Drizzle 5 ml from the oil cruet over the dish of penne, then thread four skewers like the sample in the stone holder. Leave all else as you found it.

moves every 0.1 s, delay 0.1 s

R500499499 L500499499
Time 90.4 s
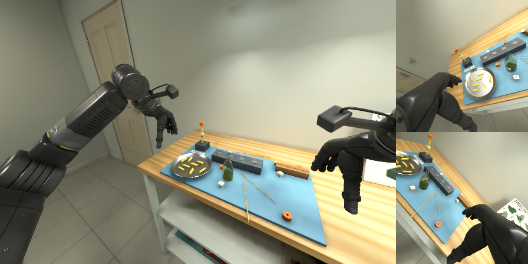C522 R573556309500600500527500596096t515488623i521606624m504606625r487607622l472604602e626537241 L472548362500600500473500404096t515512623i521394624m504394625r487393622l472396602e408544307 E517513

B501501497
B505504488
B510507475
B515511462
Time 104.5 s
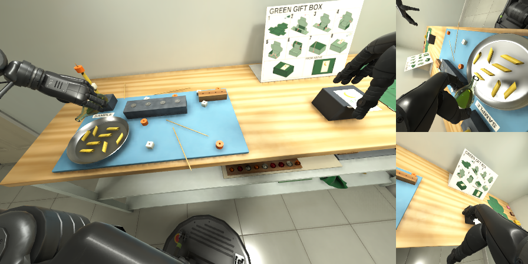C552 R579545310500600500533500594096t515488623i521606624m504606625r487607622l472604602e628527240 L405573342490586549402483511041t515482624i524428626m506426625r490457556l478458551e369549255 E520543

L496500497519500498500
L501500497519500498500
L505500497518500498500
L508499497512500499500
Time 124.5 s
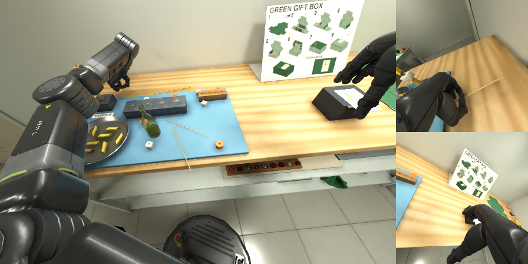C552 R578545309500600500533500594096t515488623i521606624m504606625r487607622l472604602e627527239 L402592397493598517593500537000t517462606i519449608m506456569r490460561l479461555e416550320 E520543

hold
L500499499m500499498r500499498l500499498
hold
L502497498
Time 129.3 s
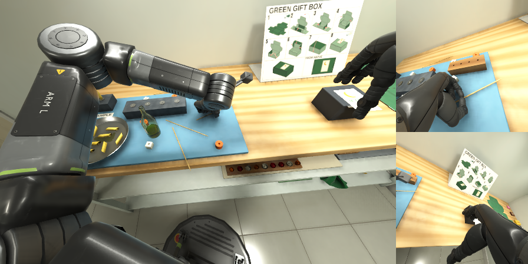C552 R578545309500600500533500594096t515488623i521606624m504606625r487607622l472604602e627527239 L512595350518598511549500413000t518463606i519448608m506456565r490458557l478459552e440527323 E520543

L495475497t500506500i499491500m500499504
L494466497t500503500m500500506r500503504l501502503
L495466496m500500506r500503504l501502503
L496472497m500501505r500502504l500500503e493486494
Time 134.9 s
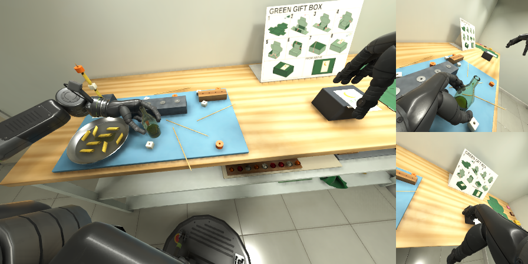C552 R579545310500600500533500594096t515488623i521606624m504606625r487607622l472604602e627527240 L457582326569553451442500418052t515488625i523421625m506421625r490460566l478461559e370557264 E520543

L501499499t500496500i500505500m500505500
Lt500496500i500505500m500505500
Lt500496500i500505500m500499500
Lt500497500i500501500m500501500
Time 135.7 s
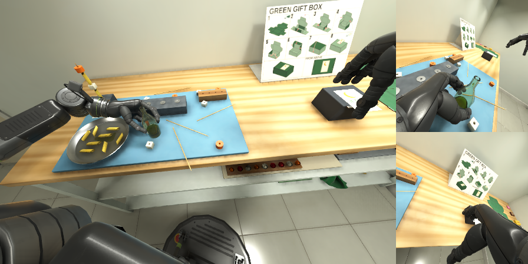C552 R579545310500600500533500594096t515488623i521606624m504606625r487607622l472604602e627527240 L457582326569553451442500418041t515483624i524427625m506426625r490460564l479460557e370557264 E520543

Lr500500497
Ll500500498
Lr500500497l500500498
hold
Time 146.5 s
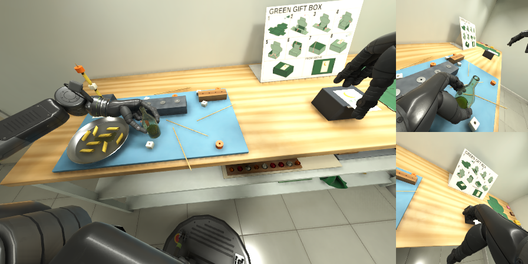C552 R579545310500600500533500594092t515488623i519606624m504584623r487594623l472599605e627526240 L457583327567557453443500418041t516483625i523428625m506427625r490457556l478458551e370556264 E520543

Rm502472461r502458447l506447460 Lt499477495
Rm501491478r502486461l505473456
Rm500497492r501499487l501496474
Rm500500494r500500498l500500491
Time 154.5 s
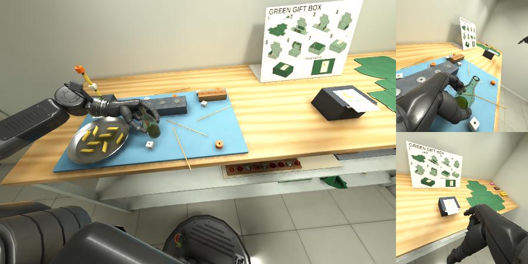C552 R619537296480597516563500578072t515488623i515605624m506544574r490540566l478539560e635532205 L457583327567557453443500418041t515483624i524428625m506427625r490457556l478458551e370556264 E520543

hold
hold
hold
hold
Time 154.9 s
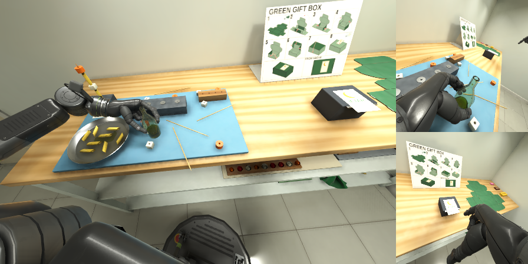C552 R619537297480597516563500578072t515488623i515605624m506544574r490540566l478539560e635532205 L457583327567557453443500418041t515483624i524428625m506427625r490457556l478458551e370556264 E520543

hold
hold
R492503502t500503501i500492502 L499501500t500483497i500507499m499508498
R482507505t500508502i500486502 L499500500t500494499i500502499m500503499
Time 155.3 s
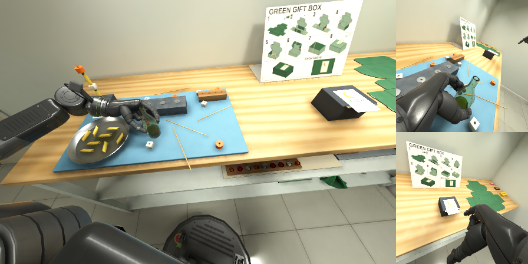C552 R619537297480597516563500578071t515488623i515605624m506544574r490540566l478539560e635532205 L457583327567557453443500418041t515483624i524428625m506427625r490457556l478458551e370556264 E520543

R473511508500499500500t500511501i500484497e499495506 Lt500501500i500499500m500499500
R466514509500498500500t500512500i500488493e498492508 L498500501t500501500m500499500
R461516510500498501500t500509498i500490487 L498499501t500502500i499498500m500498500
R459516510500498501500t500509493i501489486 L498498501t499502500m500498500
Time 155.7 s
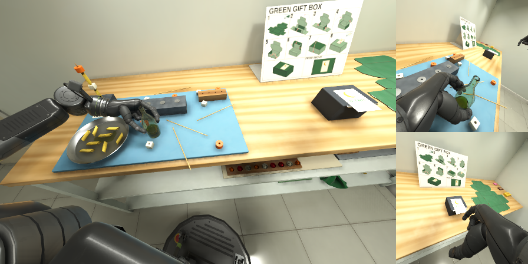C552 R606542299480597516561500579049t515501624i515586620m506544574r490540566l478539560e634530208 L457583327567557453443500418045t516485625i524426625m506425626r490457556l478458551e370556264 E520543

R458517511500498501500t500512486i501489490 L496495503t499505500i500494500m500494500r500501501l500501501
R459517511500498500500t500511484i501490495 L491491506t500509500i500488500m500489500r500501502l501502504
R458518511501498500500t501511489i501492499 L483484512t500507500r500502506l500501503
R458517510501498501500t501510495i501489500e493489526 L476477517i500493500r500501504l501502505
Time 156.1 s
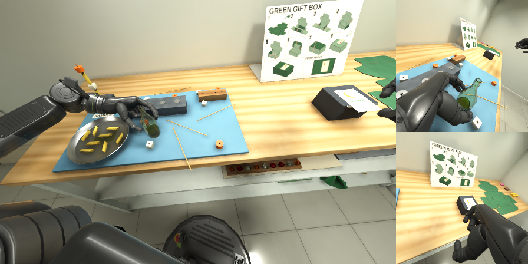C552 R589549304479597515559500581028t516515609i517572608m506544574r490540566l478539560e633526216 L454580329567557453443500418060t515492625i524417625m506416626r490458557l478459553e370556264 E520543

R458517510500497501500t501510498i500495500e491487528 L471467519r500501507l500500503
R458518510t501510499i501495500e489487531 L469461519r500501505l500500503
R458518510500498501500i501496500e487489534 L469457518r500501503l500500502
R459517510501498501500t501507500e484490535 L470456518r500500502
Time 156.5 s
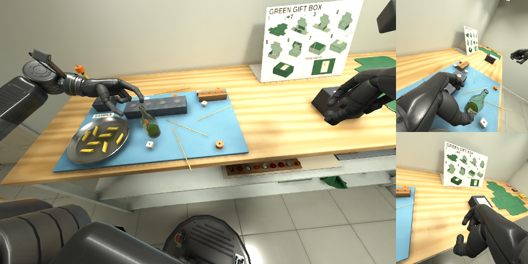C552 R571557308478596515557500582012t517527606i518564608m506544574r490540566l478539560e629521228 L441567337567557453443500418066t515494625i524413625m506413625r490460565l478460557e371555267 E520543

R459516510501498500500t500498499i501496498 L470454518
R459518510500498500500t500505497i501490495m500500498r500500498l501501498 L470454518l500500501
R459517510500498501500t500501500i499500500m500500501r499500500l501500500 L470453517
R460517510500498501500m500500501r500500501e475494536 L470455517
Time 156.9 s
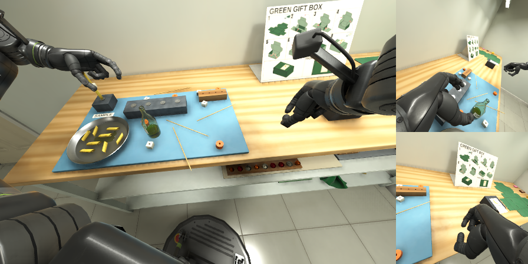C552 R553565313477596514554500584003t517531605i519557605m506544573r490540565l479539559e622517244 L428548344567557453443500418066t515494625i524413625m506413625r490460566l478460559e374550275 E520543

R459517510501498501500t501500500i500501501m500500501r500500501 L471455516l501501501
R459517510501498500500t500501501i500502501 L474458515e519472528
R459517509500498501500 L479466512
R460517509500498501500 L485476508
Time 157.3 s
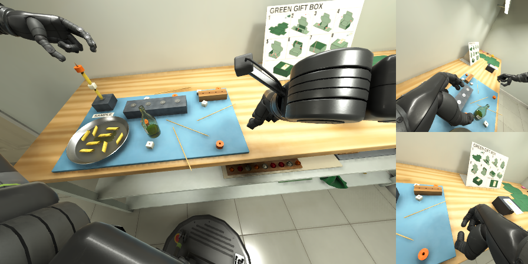C552 R536572317476596514552500586004t518533606i518560608m506544574r490540566l479539560e610515259 L416530351567557453443500418066t515494625i524413625m506413625r490460566l479461560e380540286 E520543

R459516509501497501500e463503531 L493487503
R458517509
R459516509501498500500
R459517509500498500500 L501500499
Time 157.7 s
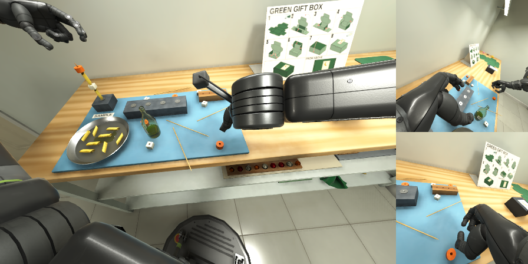C552 R518580321475596514549500587004t518533607i518561608m506544574r490540566l479539560e595517272 L413526353567557453443500418066t515494625i524413625m506413625r490460566l479461560e384535291 E520543

R462515509501498501500e465510521
R467514508501498501500e468507516
R474510506
R482507503
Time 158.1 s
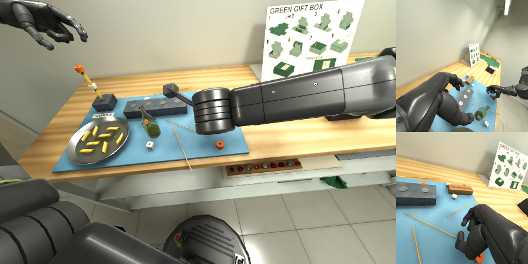C552 R503586325475596513546500589004t518533607i518561608m506544574r490540566l479539560e581521281 L413526353567557453443500418066t515494625i524413625m506413625r490460566l479461560e384535290 E520543

R491503501
hold
hold
hold
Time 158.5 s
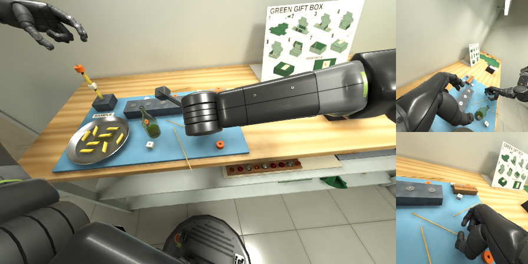C552 R499588326474596513547500589004t518533607i518561608m506544574r490540566l479539560e576523283 L413526353567557453443500418066t515494625i524413625m506413625r490460566l479461560e384535290 E520543

hold
R500499498500499500500
R500500499
R499506499
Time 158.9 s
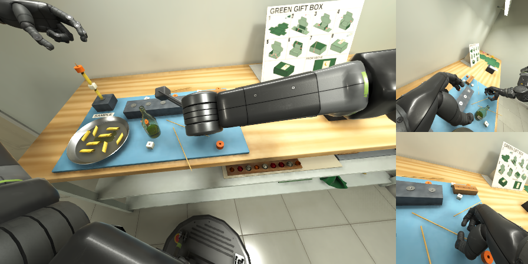C552 R499588326474596513546500589004t518533607i518561608m506544574r490540566l479539560e576523283 L413526353567557453443500418066t515494625i524413625m506413625r490460566l479461560e384535290 E520543

R497513499e497515506
R496516500e497526509
R496515501e500527508
R497513500e498525507
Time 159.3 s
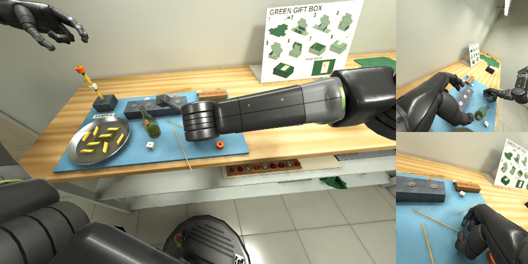C552 R498594326474596513546500589004t518533607i518561608m506544574r490540566l479539560e575529285 L413526353567557453443500418066t515494625i524413625m506413625r490460566l479461560e384535291 E520543

R497508500e499517504
R499505499
hold
hold
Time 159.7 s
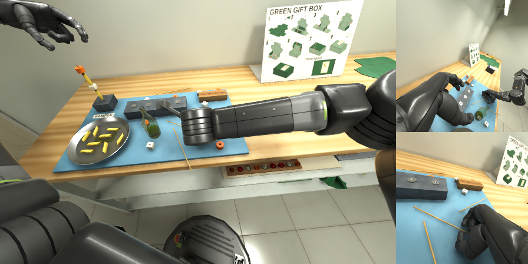C552 R497597327474596513546500589004t518533607i518561608m506544574r490540566l479539560e575536287 L414526353567557453443500418066t515494625i524413625m506413625r490460566l479461560e384535291 E520543

Rt500499500
hold
Rt500504500i500495500
hold
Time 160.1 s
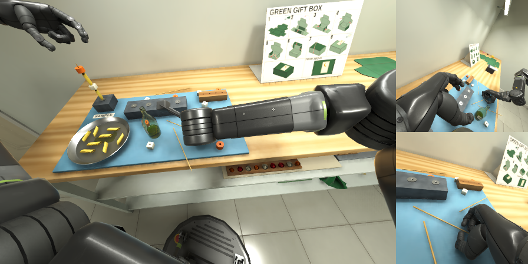C552 R497597327474596513546500589004t518533606i518561608m506544574r490540566l479539560e575536287 L414527353567557453443500418066t515494625i524413625m506413625r490460566l479461560e384535291 E520543

Ri500495500
Ri501495500
Rt500501500i501495500
Rt500501500i501495499
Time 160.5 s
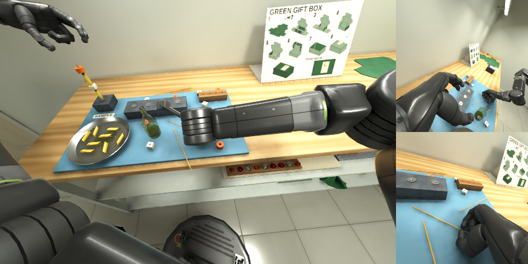C552 R497597327474596513546500589000t518538606i519556608m506543574r490540566l479539560e575536287 L414527353567557453443500418066t515494625i524413625m506413625r490460566l479461560e384535291 E520543

Rt500502500i500496499
Rt500503500
Rt500501500
Rt500501499r500500499l500501499
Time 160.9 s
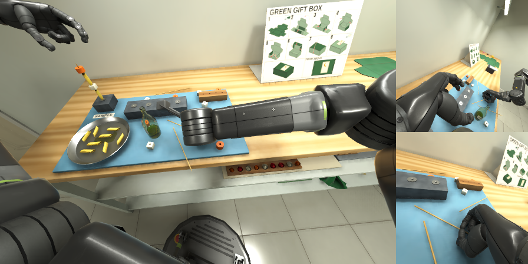C552 R497597327474596513546500589000t518539606i519553608m506543574r490540566l479539560e575536287 L413526353567557453443500418066t515494625i524413625m506413625r490460566l479461560e384535291 E520543

Rt501502498i501496497m500500497r500500497l500500497
hold
R500497499t500503499i501496498m500500497r500500497l501500497
R500492499t500502499i501497499m500500497r500500497l501501497e501504501
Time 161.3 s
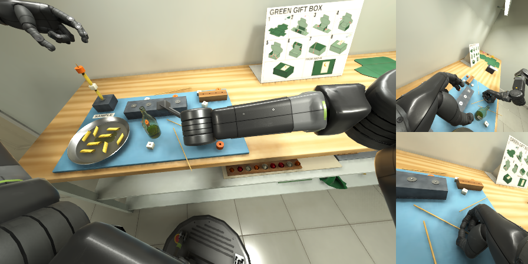C552 R497597327474596513546500589000t518539606i519552607m506543571r490540563l479539557e575536287 L413527353567557453443500418066t515494625i524413625m506413625r490460566l479461560e384535291 E520543

R500486499i500498499m500500497e503506501
R501481499r500501498l500501499e504503500
R501482499
Rt500502499
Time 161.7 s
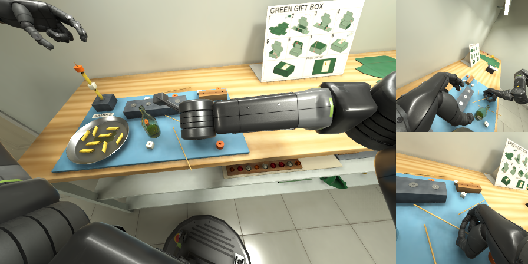C552 R497591327474596513546500589000t518539606i519552608m506543568r490540561l479540555e576537287 L413526353567557453443500418066t515494625i524413625m506413625r490460566l479461560e384535290 E520543

R501497499
hold
hold
hold
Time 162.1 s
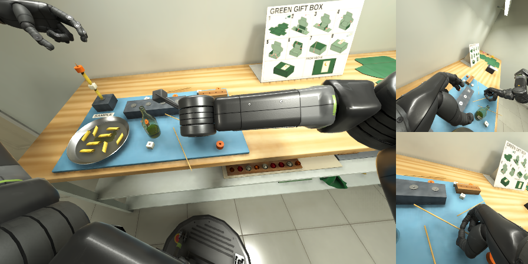C552 R497590327474596513546500589000t518539606i519552608m506543568r490541560l479540555e576536287 L413526353567557453443500418066t515494625i524413625m506413625r490460566l479461560e384535290 E520543

hold
R501498498
R501498497
hold
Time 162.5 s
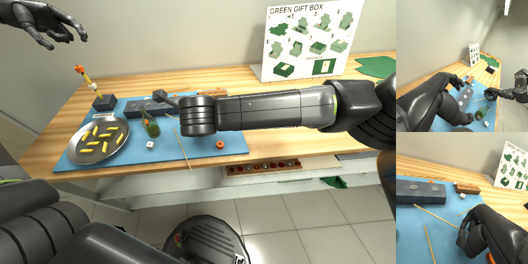C552 R497590327474596513546500589000t518539606i519552608m506543568r490541560l479540555e576536287 L413526353567557453443500418066t515494625i524413625m506413625r490460566l479461560e384535290 E520543

hold
hold
R498491503502497498500
R495483507504494496500
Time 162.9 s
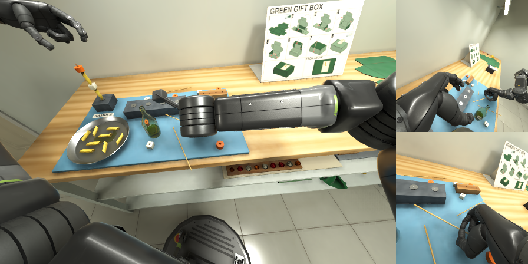C552 R497590326475596513545500589000t518539606i519552608m506543568r490541560l479540555e576536287 L413526353567557453443500418066t515494625i524413625m506413625r490460566l479461560e384535290 E520543

R492475511506491493500
R491470513508489490500
R490467514509488489500
R490467515509487489500e486477496
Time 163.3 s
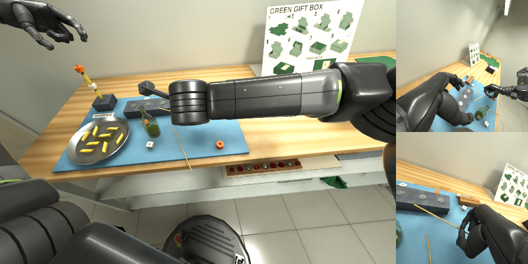C552 R494579332483597519532487594000t518539606i519552608m506543568r490541560l479540555e573531286 L413526353567557453443500418066t515494625i524413625m506413625r490460566l479461560e384535290 E520543

R490469514509487489500e486479496
R491471513509487489500e490481495
R491474512509487489500
R492475512510487489500
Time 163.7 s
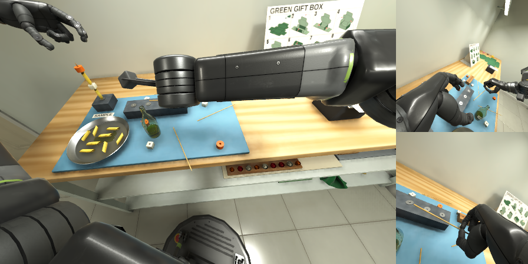C552 R490567339495595529511471595000t518539606i519552608m506543568r490541560l479540555e568522284 L413526353567557453443500418066t515494625i524413625m506413625r490460566l479461560e384535290 E520543

R492478511510487489500
R493481509509487489500
R494484508509487489500
R495486507509487489500e500504502
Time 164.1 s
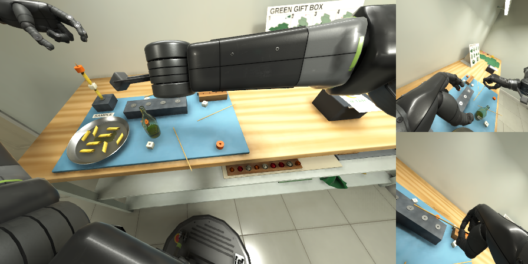C552 R486558344503591542487459590000t518539606i519552608m506543568r490541560l479540555e566517282 L413526353567557453443500418066t515494625i524413625m506413625r490460566l479461560e384535290 E520543

R495489506509487490500e502507503
R496491505509488490500e502503501
R497494504509488489500e503506502
R497494504509487489500e505509503
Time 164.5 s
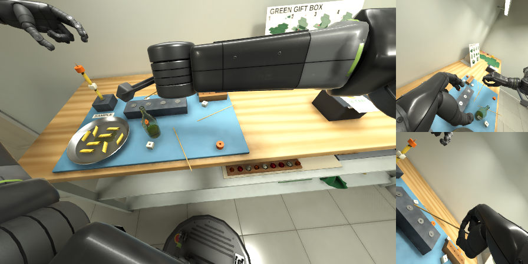C552 R484554347508584554464452580000t518539606i519552608m506543568r490541560l479540555e567518283 L414526353567557453443500418066t515494625i524413625m506413625r490460566l479461560e384535290 E520543

R497495504509487489500e504506502
R498495503509487489500e505507502
R498496502509487489500e506511504
R498497503509487489500e508508502
